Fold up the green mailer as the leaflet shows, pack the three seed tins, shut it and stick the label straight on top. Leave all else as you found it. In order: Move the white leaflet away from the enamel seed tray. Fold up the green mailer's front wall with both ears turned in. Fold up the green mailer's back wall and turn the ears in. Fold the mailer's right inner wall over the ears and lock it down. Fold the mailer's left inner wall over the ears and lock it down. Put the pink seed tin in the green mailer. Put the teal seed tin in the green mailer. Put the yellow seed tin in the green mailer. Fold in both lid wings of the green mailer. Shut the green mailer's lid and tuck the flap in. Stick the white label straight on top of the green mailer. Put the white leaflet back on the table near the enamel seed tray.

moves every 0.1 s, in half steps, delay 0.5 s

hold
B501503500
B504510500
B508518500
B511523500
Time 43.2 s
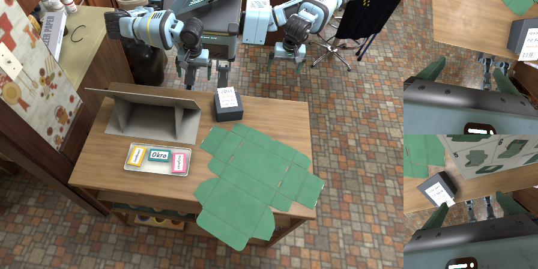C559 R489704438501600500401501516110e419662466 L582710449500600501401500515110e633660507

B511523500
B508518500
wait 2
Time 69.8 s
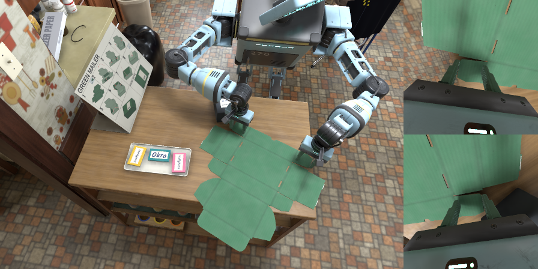C559 R536752404504600491416508554050e471699453 L601753364487599495416492553051e664707419

R549492471476496488500 L450494533505504525500
R554506468479494487500e516506488 L448510534507506523500
R554526467484496485500 L448530532510506522500
R552544468488496484500 L451546529513506519500
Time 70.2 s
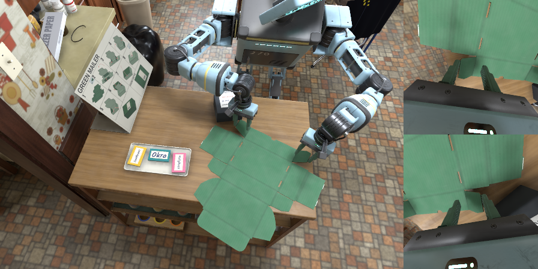C559 R540743402507598479416517551049e471695453 L597744367477597495418483555049e667704419

R542562473494496486500 L462562522513504512500
R531576480499498489500 L472568515510502507500
R524538484 L475536513505502506500
R514526494 L486526512
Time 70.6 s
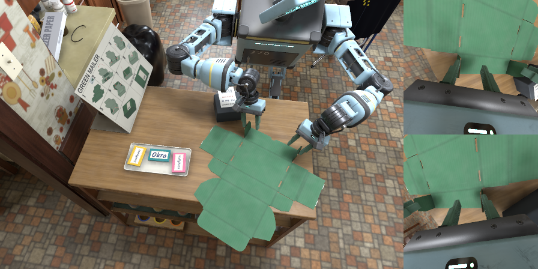C559 R549737397514592463416531545047e473694452 L587738373461592496424470558047e668706420

R508520496 L491520508
R506516495 L495518503
R503510497 L497512501
R502508501500498500500 L499508502500498500500
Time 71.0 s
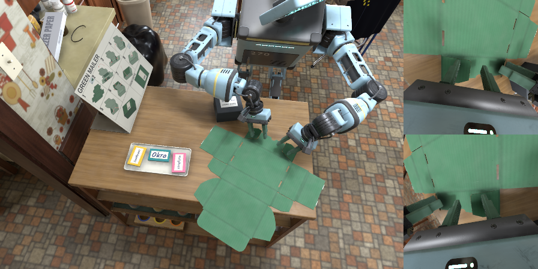C559 R558748391522588459418540541048e477702449 L579749378454588504428460557048e667715420

R499506504501492498500 L501508509502492501500
R498506508501484498500 L502508520502484501500e524500505
R496506513500474500500e482502511 L504508533502474501500
R495506517500466500500e479500512 L505508544502466501500
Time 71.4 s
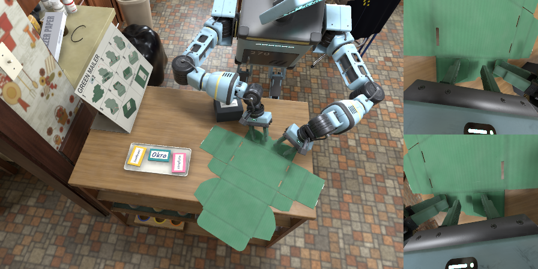C559 R559751390523588459418540541048e479704448 L578752379453588504429460557048e666716421

R493504515500462500500 L503508545502462501500
R494506513500462500500 L502508542504464501500
R494504506500470500500 L500508534504470501500
R496502505497480501500 L501504523500478500500
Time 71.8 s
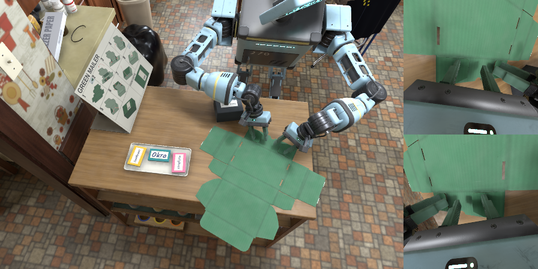C559 R559751392528588462414541532047e476704449 L579753383453588498423460549048e671716422

R491486508488492513500 L507488517486486491500
R483466514476504524500 L519468512472488483500
R467458517470510530500 L535460509464488481500
R455468515471512533500 L547466502463488478500
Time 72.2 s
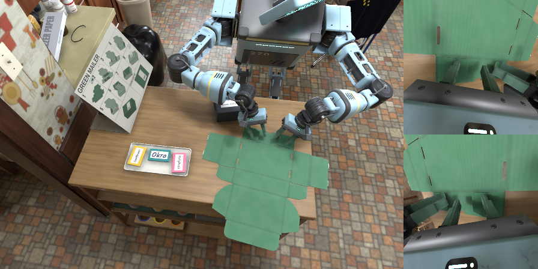C559 R558751395536588469409540511048e473705451 L580752390454588487414460530048e676717424

R450488512471514533500e494466506 L553488498463486476500
R450506512472516531482 L552506495463484478482e513486504
R454516513470518528500 L547518498462482482500
R463518512470516524460 L540518500465482485460
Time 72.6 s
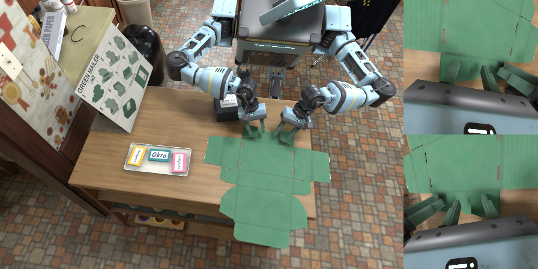C559 R555747397526588460405530504048e472701452 L582748393464588470408471525048e677714424

R479516508481510515500 L522516503478490491470
R493506502494504506500 L506504500
hold
hold
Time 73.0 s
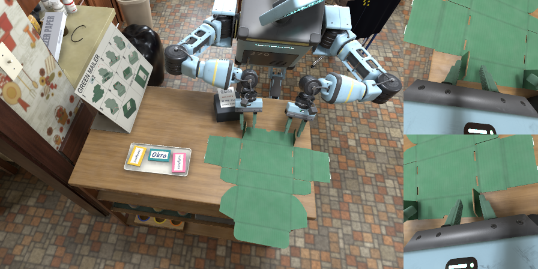C559 R545745400500580440401508510032e471694454 L593746393482580443402493520036e680709424

hold
R497498495521498498500 L504498489520496496500
R495494488541498496500 L503492482540496492500
R493492481554498494500 L501492475554496489500
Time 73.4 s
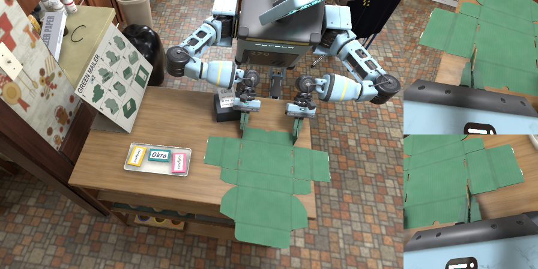C559 R541747401489572431401500517002e472695452 L597749394488572431401499516002e680711425

R493492481559498493500 L499492475558496489500
R491496481561498492500 L499496477562496488500e453478481
R491498482563498492500 L498500480562496488500e445484481
R490504486563496492500 L496506486562496488500e435492480
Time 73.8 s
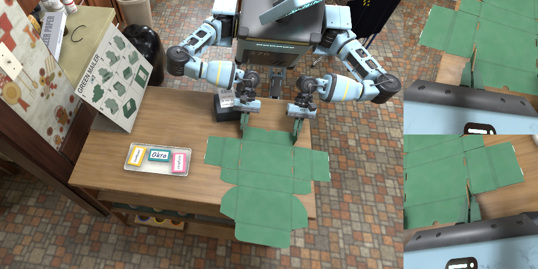C559 R541747400490578438401500517002e472695452 L597748393489578438401499516002e680710425

R491508489561496492500 L497512491562496488500e430498483
R488512490561496492500 L496518492562498488500e425490485
R488516490559496493500 L495522494560498489500e422484488
R490518493554496494500 L495524496555498492500e423484493
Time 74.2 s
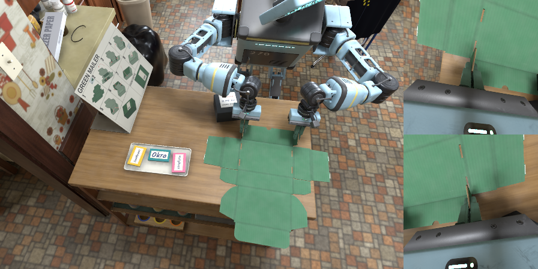C559 R540745396497598481401500517002e478692449 L596746388496598481401499515002e671704421

R491520495545496495500 L496526499546498493500e424490495
R492520498537496497500 L496526499537498495500e427500498
R492518498530496497524e583512484 L498526499531500495524e430508503
R494510498e552498489 L500518500
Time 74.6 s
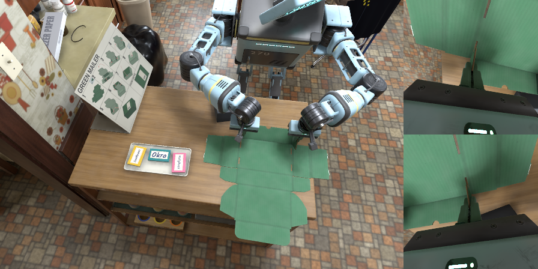C559 R538745393503598519401500516002e487694444 L595746386502598519401500514002e659702418

R496496492500498500540e510486503 L499504496500500500540
R495456475474500502529 L499456477474500504529
R486432456450500505500 L502432454451500508500
R466442435438500504500 L517440430440498513500
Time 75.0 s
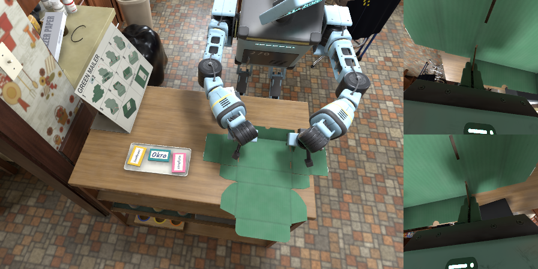C559 R537747392507585551401500514005e510699437 L594747385507586551401500512005e638699417

R446482423437500499500 L534480412441498515500e576468505
R437512407438500498500 L539510393442498518500e574488506
R438524401440500498500 L535524387443500516500
R452534404446500500500 L522534396446500513500
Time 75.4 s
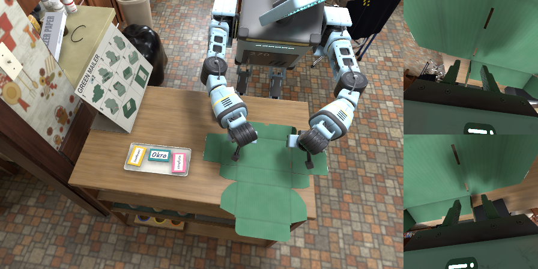C559 R535740387505593537401500513048e505691439 L594741380505593537401500512048e643693417

R470536413454500500500e482520503 L509536409453500510500
R486526445473500500500 L503526442473500506500
hold
hold
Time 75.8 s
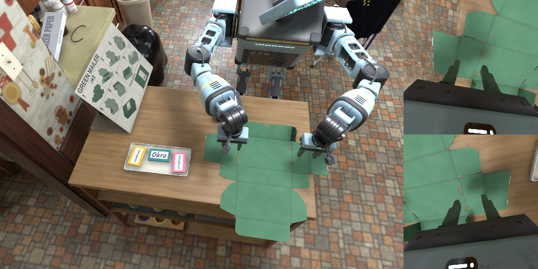C559 R522740368505600492401506512048e490688444 L601741359493600494401494513048e658690418

L497502501
R500502500
R501508498500500500500 L498508499
R501534498 L491532495498502499500
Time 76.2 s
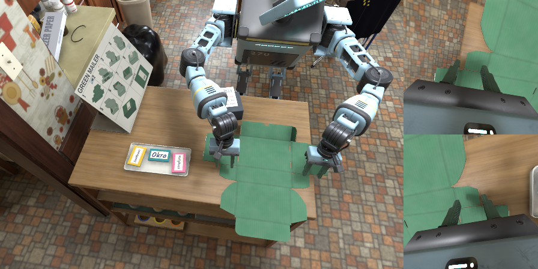C559 R518745356504595471401508511048e488691444 L603746346488595473401492515048e661694418

R500558500498502499500 L484556491497506501500
R500556500 L488556492
R500534500 L495536496
R500520500 L499520502e495504496
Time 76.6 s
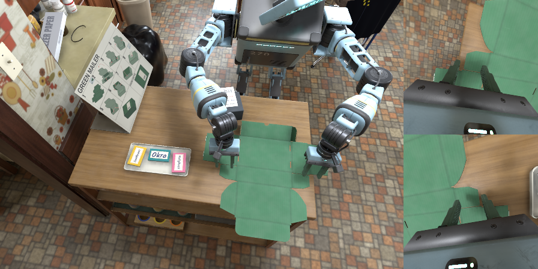C559 R518745356504595470401508511048e488691444 L602746346488595473401492515048e661694418

R500516500 L499514502
R500514500 L500512500
hold
hold
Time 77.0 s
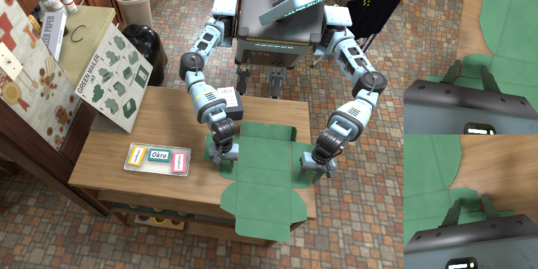C559 R518755356504595470401508512048e487696444 L600756345487595472402491517048e659699418

R513512498 L487512502
R523512494503502499500 L476512503
R527510494 L474510504
R522508496 L478508504
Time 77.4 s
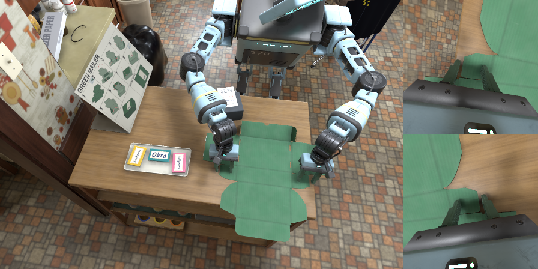C559 R518756356504595469401508512048e487697444 L600757345487595471402492517048e659699418

R516500497 L485500502
R518490497 L482490503
R518478497498496493500 L482480503500504506500
R521470498497496491500 L479470506500504508500
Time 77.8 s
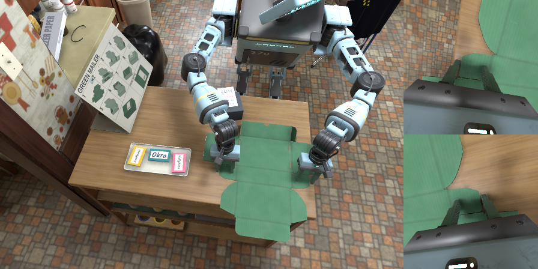C559 R520756356502595469401506513049e489697443 L598757345488595471402493517049e657699417

R525466499495496488500 L477464507500504513500
R530464499496496486500 L472464508500504515500
R534462498497494484500e497484503 L468464509500506515500
R539464497495494484500 L464464510501508517500
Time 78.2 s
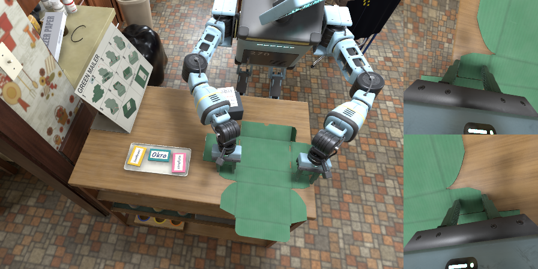C559 R520755355502595470401506514050e490696443 L598756345489595472402494517050e656699417

R547472496495494482500 L455470511502508520500
R554482496496492480500 L448482511502506521500
R563494494494492477500 L440494513502508521500e496506501
R567512494496492478500 L438512512504508522500
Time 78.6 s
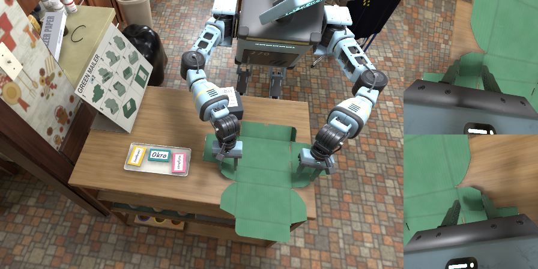C559 R523746355508594467401513511050e488693444 L595747345482594470403488519050e658696418

R565530493498492479500 L438530512506508521500
R563548494502492480500e516532490 L442548511507506519500
R547566496505494485500 L453566509509506513500
R533574496504496489500 L469576505508504509500
